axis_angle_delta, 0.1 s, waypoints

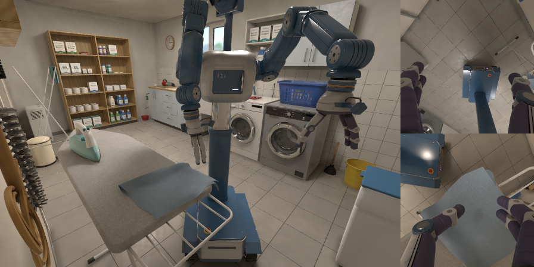R 504 -151 970, 8 14 -99, 97 23 11, 49, tips 0 -12 145, 12 54 147, -12 54 147. L 659 225 1089, 0 0 -100, 0 -100 0, 126, tips 0 75 145, 12 -74 147, -12 -74 147. Camera 1152 -136 1296, -94 -1 -34, -1 100 0

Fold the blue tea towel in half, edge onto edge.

right position: -0.3 -1.3 -1.0; rotation: -0.82 -0.30 -0.48 3.7; gripper: 4.9; thumb: 0.0 0.0 0.0; index: 0.0 0.0 0.0; middle: 0.0 0.0 0.0
left position: 0.1 0.0 0.0; rotation: 0.00 -1.00 0.00 0.1
